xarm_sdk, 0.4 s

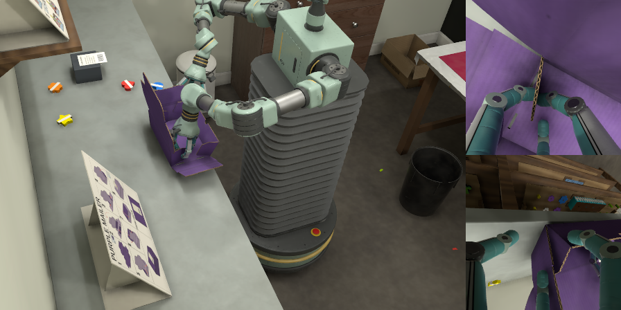R 447 -155 919, 47 42 -78, 13 84 53, 76, tips 0 -46 147, 40 23 147, -40 22 147. L 549 89 892, 26 16 -95, 86 -48 16, 33, tips 0 -3 141, 12 -11 144, -46 -27 145. Base. Camera 933 1374 2269, -29 -63 -72, -93 36 6
right.set_servo_cartesian([446.5, -155.4, 919.0, 145.6, 19.8, 158.1])
right.set_gripper_position(452)
right.move_thumb(0.0, -46.1, 146.8)
right.move_index(39.8, 23.0, 146.7)
right.move_middle(-39.8, 21.6, 146.5)
left.set_servo_cartesian([548.9, 89.3, 892.5, 170.6, -15.2, 63.1])
left.set_gripper_position(196)
left.move_thumb(0.0, -3.3, 141.1)
left.move_index(12.3, -10.6, 144.2)
left.move_middle(-46.4, -26.8, 145.3)
base.move(0.0, 0.0, 0.0)

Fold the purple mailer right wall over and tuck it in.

right.set_servo_cartesian([481.6, -141.2, 934.0, 143.2, 26.9, 168.4])
right.set_gripper_position(456)
right.move_thumb(0.0, -45.7, 147.1)
right.move_index(39.9, 23.3, 147.2)
right.move_middle(-39.4, 24.3, 146.5)
left.set_servo_cartesian([547.4, 90.2, 882.4, 171.0, -15.4, 63.1])
left.set_gripper_position(210)
left.move_thumb(0.0, -15.7, 130.6)
left.move_index(-4.4, 3.3, 133.9)
left.move_middle(-47.6, -27.7, 146.3)
base.move(0.1, 0.0, 0.0)
